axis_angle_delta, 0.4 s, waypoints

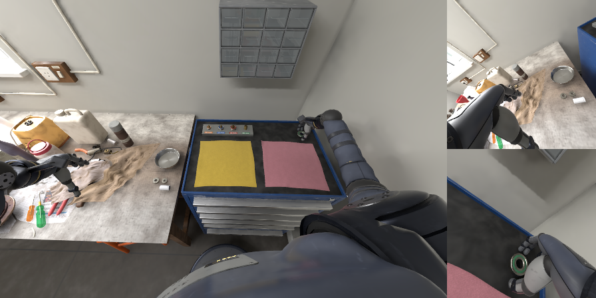R 517 -623 977, 0 0 -100, 89 -45 0, 60, tips 15 10 124, 23 84 125, 6 85 125, -10 40 66, -21 39 60. L 503 336 1126, 0 0 -100, -100 0 0, 96, tips 15 12 123, 21 -106 124, 4 -106 125, -13 -107 122, -28 -104 102. Base. Head -20 52. Camera 121 -26 1577, 58 -21 -79, -34 -94 0

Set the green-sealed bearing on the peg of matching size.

right position: 0.0 0.0 -0.4; rotation: -0.91 -0.41 -0.01 0.1; gripper: 5.8; thumb: 0.0 0.3 0.0; index: 0.0 -0.3 0.0; middle: 0.0 -0.3 0.0; ring: 0.0 0.0 0.0; little: 0.0 0.0 0.0
left position: 0.0 0.0 0.0
